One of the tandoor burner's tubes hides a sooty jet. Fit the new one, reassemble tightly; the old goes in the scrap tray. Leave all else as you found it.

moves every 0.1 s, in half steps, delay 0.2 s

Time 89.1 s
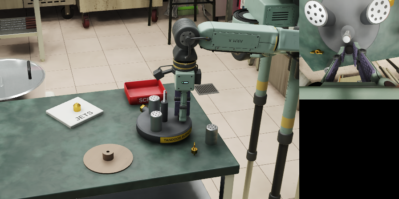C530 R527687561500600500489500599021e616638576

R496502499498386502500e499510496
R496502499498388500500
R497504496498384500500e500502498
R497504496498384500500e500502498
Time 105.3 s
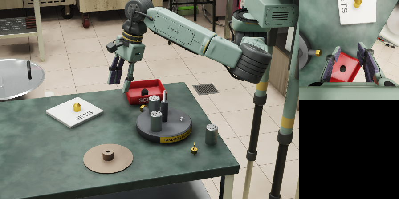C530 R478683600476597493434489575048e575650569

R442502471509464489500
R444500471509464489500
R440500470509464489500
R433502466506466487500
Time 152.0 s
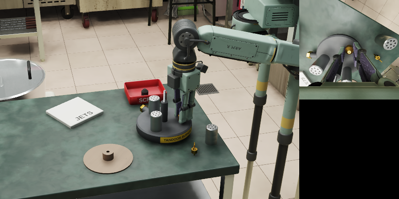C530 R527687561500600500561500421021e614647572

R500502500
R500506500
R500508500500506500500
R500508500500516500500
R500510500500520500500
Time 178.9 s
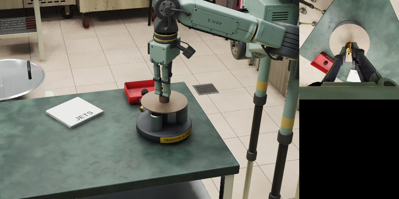C530 R514666561500600500442500419014e598636573

R498502498500618502500e502498502
R498502498500618500500e500498502
R498502498498614500500e500502500
R498502498498614502500e502500500
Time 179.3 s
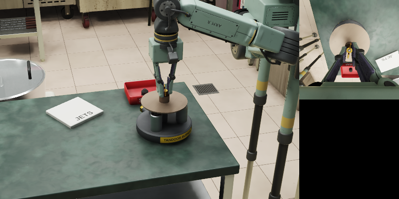C530 R514666561500600500400500498014e597638572

R498502498500614502500
R496502499500614500500e500496502
R496502499500616500500
R496502499500618502500e504498501
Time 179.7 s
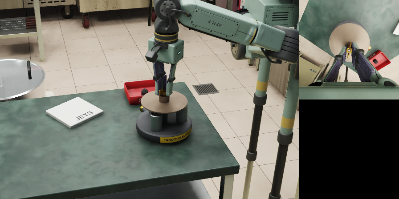C530 R514666561500600500423500564014e597638572

R496502501500616502500e502498500
R496502501500614502500e500502498
R496502501500614502500e500500500
R498502500500618502500
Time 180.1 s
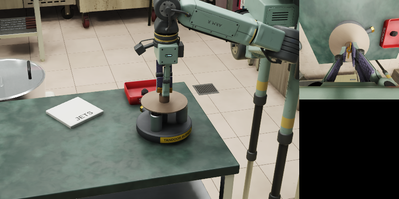C530 R514666561500600500496500600014e597638572

R498502500500618500500e500498502
R498502502500618500500
R498502502500616500500e502496502
R498502502500614500500e502496502
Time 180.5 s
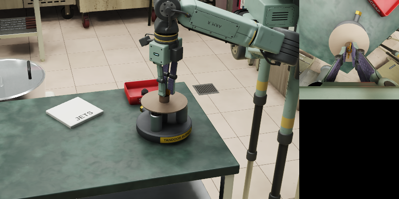C530 R514666561500600500570500571014e597638572

R498502502500614502500e502500500
R500502500500614500500e500500500
R500502500500614500500e500500500
R500502500500616500500e502496502
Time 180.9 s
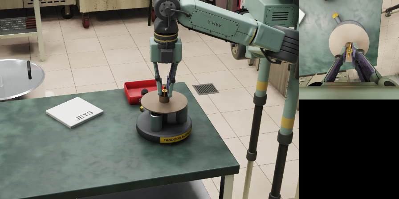C530 R514666561500600500600500496014e597638572

R500502500500614500500
R500500500500616500500
R500500500500606500500e493524491
R500500500500570500500
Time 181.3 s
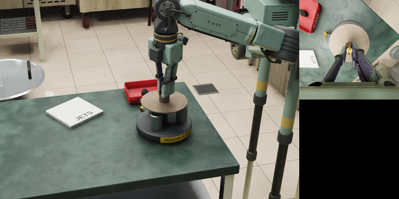C530 R514666561500600500564500423014e597638572

R500500500500526500500
hold
hold
R500500498500500500538
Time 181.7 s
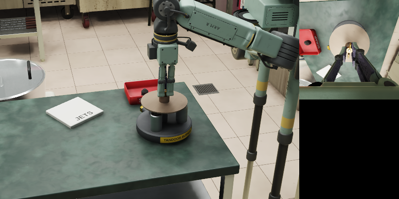C530 R514666561500600500519500402014e596642571

hold
R500500500
hold
hold
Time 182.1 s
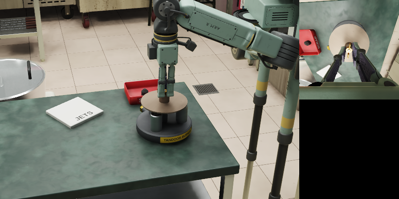C530 R514666561500600500519500402022e596642571

hold
hold
hold
hold
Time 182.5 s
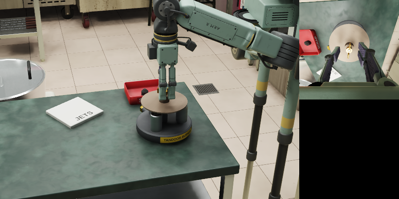C530 R514666561500600500519500402052e596642571

hold
R500500500500456500500
R500500500500412500500
R500500500500394500500
R500500500500392500500
R500500500500390500500
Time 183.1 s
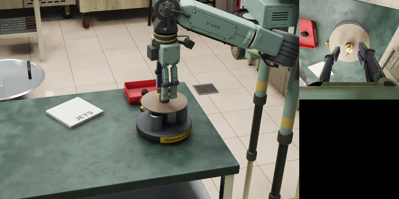C530 R514666561500600500547500412052e596640572

R500498500500392500500e504492503
R500500500500394500500e502504498
R500500500500392500500e500506498
R500500500500390500500e502502500
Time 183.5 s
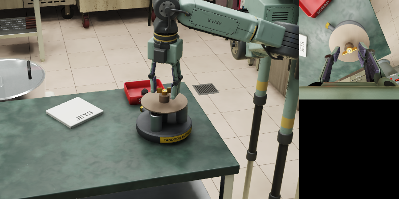C530 R514666561500600500595500470052e598635573

R500500500500392500500e502498502
R500500498500392500500e502498502
R500500500500392500500e500500500
R500500500500392500500e498502498
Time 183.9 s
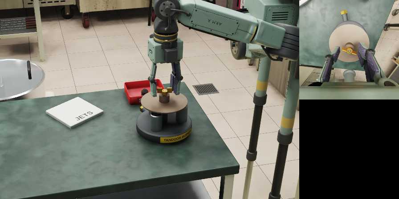C530 R514666561500600500589500546052e598636573

R500500500500394500500e500504498
R500500500500392500500e500500500
R500500500500392500500e500500500
R502500500500394500500e498498500
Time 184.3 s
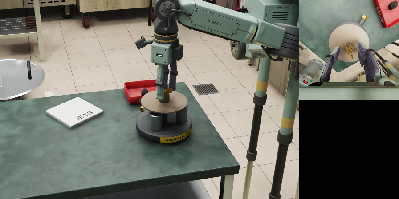C530 R514666561500600500530500595052e598636573

R500500500500392500500e500500500
R500500500500392500500e500500500
R500500500500392500500e500502500
R500500500500392500500e500500500
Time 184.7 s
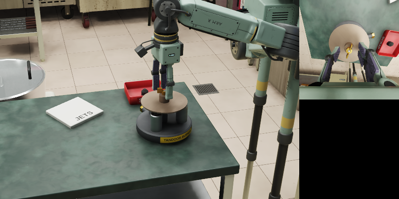C530 R514666561500600500455500589052e598636573

R500500500500394500500e500500500
R500500500500394500500e500496502
R500502500500392500500e500500500
R500500500500392500500e500502498
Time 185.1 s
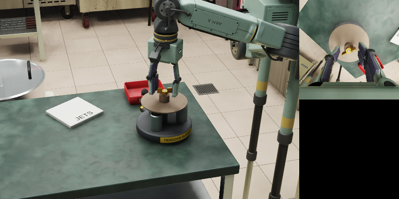C530 R514666561500600500405500532052e598636573

R500500500500392500500e500502498
R500500500500392500500e498502498
R500500500500400500500
R500500500502434500500
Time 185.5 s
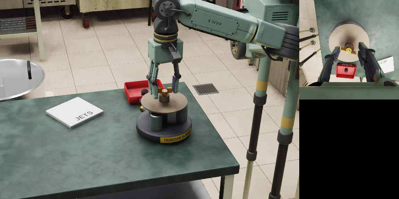C530 R514666561500600500410500456052e598636573

hold
R500500500500496500500
hold
hold
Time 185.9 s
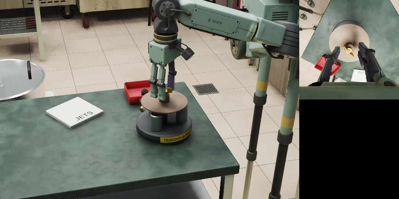C530 R514666561500600500441500419052e598634574

R500500500500500500460
R500500500500500500460
R500500500500500500460
R500500500500500500460
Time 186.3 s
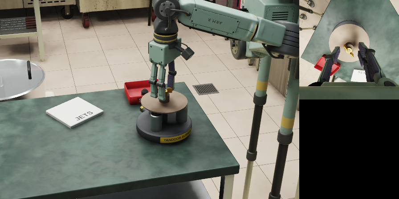C530 R514666561500600500441500419052e598634574

R500500500500500500460
hold
hold
hold
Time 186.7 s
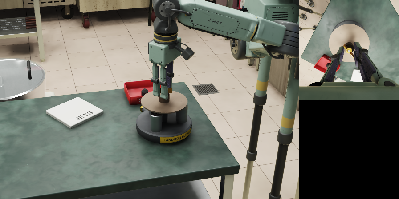C530 R514666561500600500442500419024e598634574

hold
hold
hold
hold
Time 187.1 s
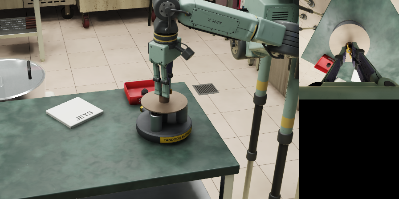C530 R514667561501600500442500419014e598634574

R498498498500544502500e495522491
R498498498500586502500
R498498498500606502500e495514495
R498498498500608502500e500500500
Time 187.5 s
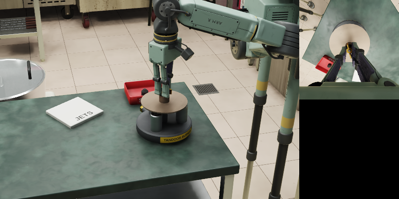C530 R514667561501600500433501426014e598636573

R498498498500608502500e500502498
R498498498500608502500e502498500
R498498498500608502500
R498498498500610502500e500496502
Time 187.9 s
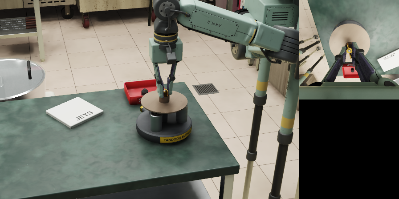C530 R514667561501600500400501493014e597638572

R498498498500608502500
R498498498500610502500e498504498
R496498501500608502500e500496502
R496498501500606502500
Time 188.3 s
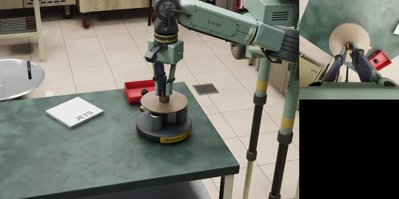C530 R514667561500600500424501565014e597638572

R496498501500610500500e500494502
R498498500500608500500
R498498500500610500500e500494502
R498498500500608500500e500496502
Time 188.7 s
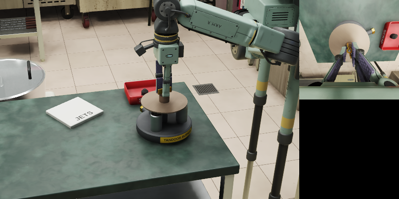C530 R514667561500600500490500600014e598638572

R498498500500606500500
R498498500500606500500e498496502
R498498500500610500500
R498498502500608500500e500494502
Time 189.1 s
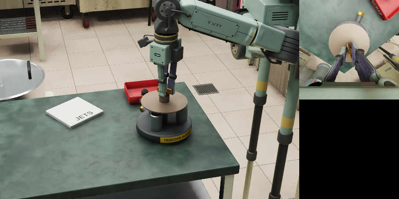C530 R514667561500600500563500578014e597639572

R498498500500608500500e500494502
R500498500500608500500e498498500
R500498500500608500500e498496502
R500498500500608500500
